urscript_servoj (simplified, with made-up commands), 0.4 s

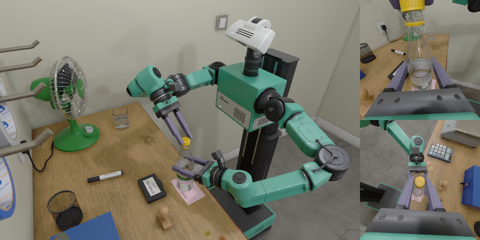R joints 87 -5 -43 41 -88 95 -59, 468 162 231, -19 69 -70, 96 28 1, 30. L joints 16 80 -37 107 -15 42 -101, 474 149 110, 39 -90 -21, -92 -40 0, 57. Torso joints 722. Camera 759 661 701, -40 -72 -57, -88 48 0
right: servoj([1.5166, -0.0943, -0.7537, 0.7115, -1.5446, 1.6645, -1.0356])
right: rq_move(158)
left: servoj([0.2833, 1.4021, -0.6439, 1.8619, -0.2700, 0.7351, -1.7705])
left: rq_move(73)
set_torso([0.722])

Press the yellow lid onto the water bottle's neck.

right: servoj([1.4942, -0.0870, -0.7602, 0.7322, -1.5479, 1.6554, -1.0364])
right: rq_move(255)
left: servoj([0.2825, 1.4033, -0.6432, 1.8630, -0.2686, 0.7347, -1.7710])
left: rq_move(90)
